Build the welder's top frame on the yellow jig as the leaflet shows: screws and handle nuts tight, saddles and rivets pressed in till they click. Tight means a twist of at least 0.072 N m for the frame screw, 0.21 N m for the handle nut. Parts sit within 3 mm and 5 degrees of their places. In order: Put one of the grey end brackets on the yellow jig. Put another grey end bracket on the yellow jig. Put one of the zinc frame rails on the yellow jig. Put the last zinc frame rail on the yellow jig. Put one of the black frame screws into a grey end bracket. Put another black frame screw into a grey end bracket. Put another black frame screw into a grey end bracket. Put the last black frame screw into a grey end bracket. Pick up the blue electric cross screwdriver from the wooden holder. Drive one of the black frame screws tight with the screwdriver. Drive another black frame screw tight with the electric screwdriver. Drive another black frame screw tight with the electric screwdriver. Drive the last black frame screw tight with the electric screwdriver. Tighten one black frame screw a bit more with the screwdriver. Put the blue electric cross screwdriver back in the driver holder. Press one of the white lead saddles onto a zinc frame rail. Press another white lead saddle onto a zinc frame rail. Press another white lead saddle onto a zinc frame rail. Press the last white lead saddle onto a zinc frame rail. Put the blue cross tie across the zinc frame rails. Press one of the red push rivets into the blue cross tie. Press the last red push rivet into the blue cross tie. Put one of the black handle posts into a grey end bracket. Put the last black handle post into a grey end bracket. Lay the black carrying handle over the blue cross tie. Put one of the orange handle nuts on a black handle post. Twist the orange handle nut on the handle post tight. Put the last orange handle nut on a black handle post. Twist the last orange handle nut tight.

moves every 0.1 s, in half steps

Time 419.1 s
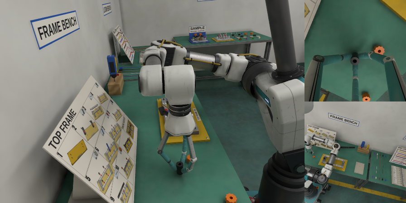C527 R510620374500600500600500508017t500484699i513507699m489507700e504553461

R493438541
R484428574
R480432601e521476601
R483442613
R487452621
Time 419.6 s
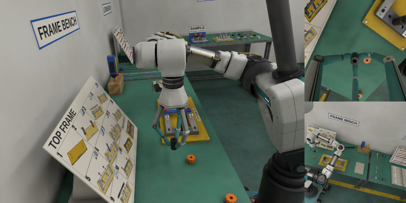C527 R507606390500600499600500508017t500484699i513507699m489507700e508547478

R492460625
R493466627
R496468627e550506619
R500474628m508494497e567490619
R506480627
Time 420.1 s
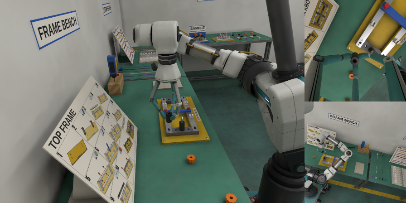C527 R505599419500600499600500508017t500484699i513507699m489507700e519547504

R513486627e578508614
R517494628
R516498629
R519496629
R522496628
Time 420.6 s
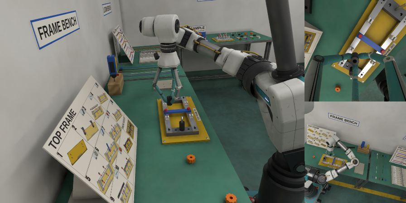C527 R509598448500600499600500508017t500484699i513507699m489507700e538551528

R520498627e603534586
R520498627
R523498627
R522498624
R521498616
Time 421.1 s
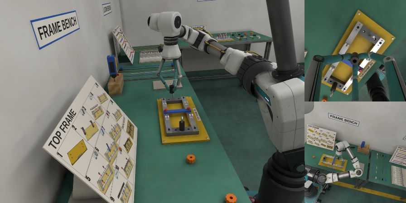C527 R514598477500600499600500508017t500484699i513507699m489507700e561559544

R520500593
R516504568
R510506541
R505504523
hold
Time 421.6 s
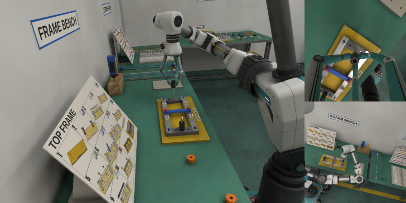C527 R517599493500600499600500508016t500484699i513507699m489507700e573564549

hold
Rm507493497
hold
hold
hold
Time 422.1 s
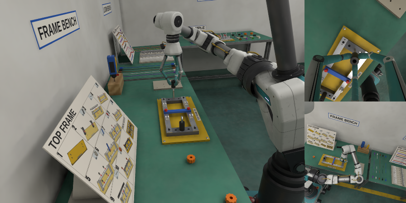C527 R517599493500600500600500508017t500484699i512507699m488506700e574564549

Ri493496498m508494497
hold
hold
R501500498499500502500
R503502500498500503500
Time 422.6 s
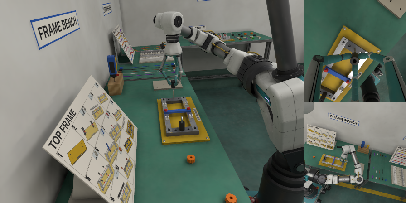C527 R517599493500600499600500508017t500484699i513507699m488506700e574564549

R503504500
R503504500
R501504498i494495498m508495497
R501504498
R501504498
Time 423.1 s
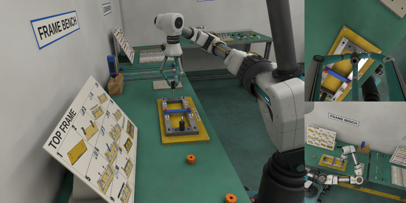C527 R517601493499600499600501508017t500484699i513507699m489506700e575565550

R502504497
R502502497
hold
hold
R501502498
R502508497
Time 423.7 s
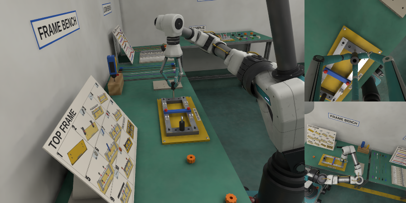C527 R517602493499600499600501508012t500486698i511505699m491505699e576565550

R502512497t500505499i493497498m507496498
R502512497
R501514498
R501516498
R501518498
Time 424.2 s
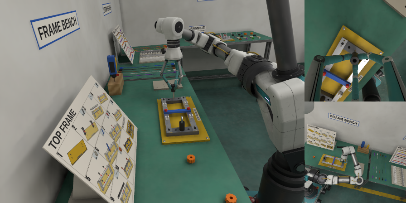C527 R517605493499600499600501508010t500486698i510506699m492505699e577566550

R501518498
R501520498499500502500
R502520497
R502520497t500505499i495495498m507495497
R502520497
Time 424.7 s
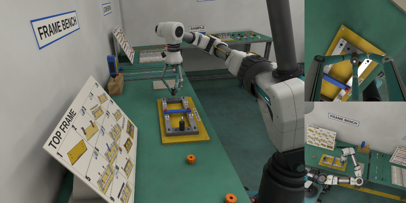C527 R517610493498600498600502508010t500486699i510505699m492505699e579568551

R501520498
R501520498
R501516498
R501512498500500500500
R501508498
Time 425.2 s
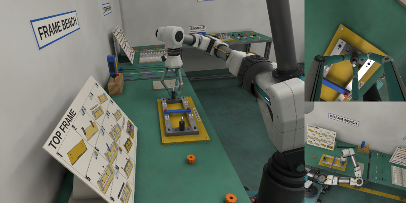C527 R517614493498600498600502508010t500486699i510505699m492505699e580569551

R502506497
R502504497
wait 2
Rt500504498i496497498m504496498
Rt500501499i499499499m501499499
Rt500499500i501500500m499500500
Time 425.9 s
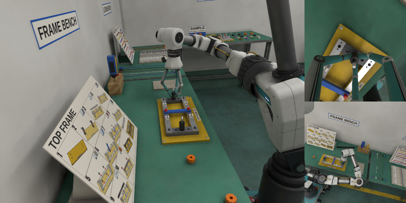C527 R517616493498600498600502508011t500486698i511505698m492505699e580570551

Ri501501500m499501500
Rt500498500i502501500m498501500
Rt500498500i502501500m498501500
Rt500494500i506503500m493504500
Rt500489501i510506501m488507501
Rt500490501i510507501m487507501
hold
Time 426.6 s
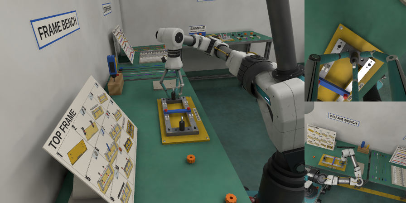C527 R517616493498600498600502508037t500474699i521511699m479512699e580570551

Ri503503500
hold
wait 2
R503488500t500498500i501501500m499501500
R503478500
R501462498t500499500
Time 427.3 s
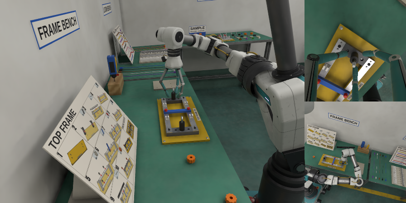C527 R517615493498600498600502508045t500471700i525515699m475514700e580570551

R500452497i501500500e492482497
R492448497501498498500
R483448496
R463452493504494498500
R443460491504494498500
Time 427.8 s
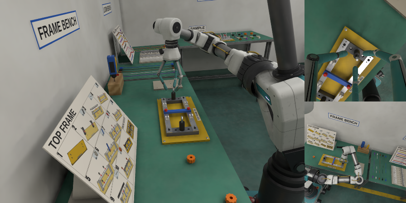C527 R515605493499600498600501509046t500471700i525515699m475515700e574565550

R422474486504492498500
R408492484503492500500
R401502484502490501500
R397506483500490503500e433488467
R397508483500490503500
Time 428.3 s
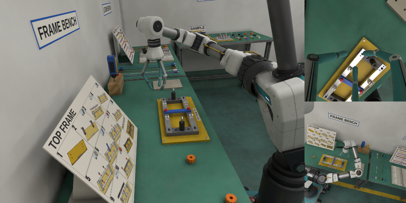C527 R493602491501600500599499516046t500471700i525515699m475515700e557562543

R398508481500490503500
R399508480500490503500
R399506480500490503500
R400506483502490501500
R400508483502492501500
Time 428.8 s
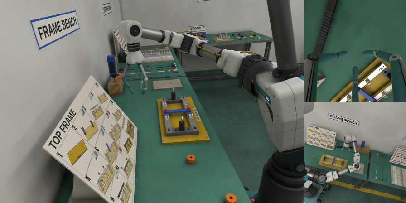C527 R470604488501600500597499524046t500471700i525515699m475515700e541560533

R398508484500492503500
R403508485500492503500e440492443
R413512487500492503500
R427516489500492503500
R441522493500494503500
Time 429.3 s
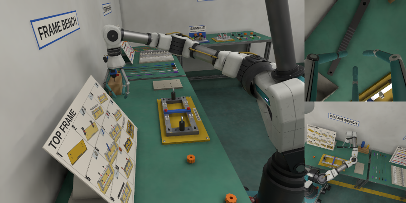C527 R449608485501600500595499530046t500471700i525515699m475515700e527558520

R456526493500496503500
R467524494
R476518495500498503500
hold
R497502498
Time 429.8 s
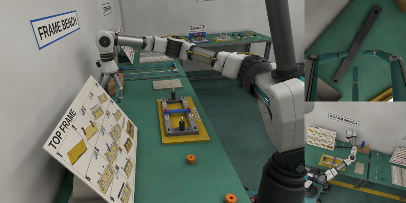C527 R441613485500600500595500532046t500471700i525515699m475515700e523560516

hold
hold
R501504496
R501512496
R499522494
R502528494500498500500
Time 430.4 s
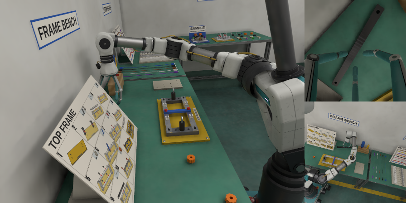C527 R440615484500600500595500533046t500471700i525515699m475515700e523561516

R502532494
R502532494
R501528496
R502522497
R501518498
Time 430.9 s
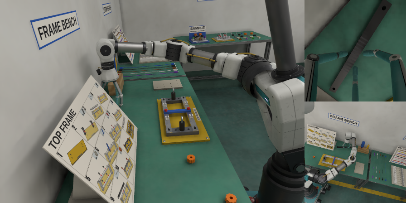C527 R440622483500600500594500533046t500471700i525515699m475515700e523564516

R501516498
R501514498
R501510498
hold
hold
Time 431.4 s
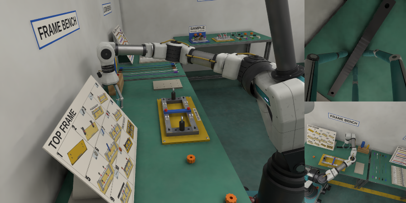C527 R440625484500600500594500533046t500471700i525515699m475515700e523566517

R504498498
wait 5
R503496500
hold
hold
hold
Rt500503500i498499500m503498500
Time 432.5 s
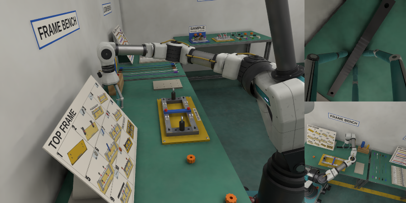C527 R440625484500600500594500533046t500471700i525515699m475515700e523566517

Rt500509500i493496500m508495500
Rt500512500i490494500m511494500
Rt500502500i498499500m502499500
Rt500504498i496497498m505496497
Rt500508496i492494496m508493495
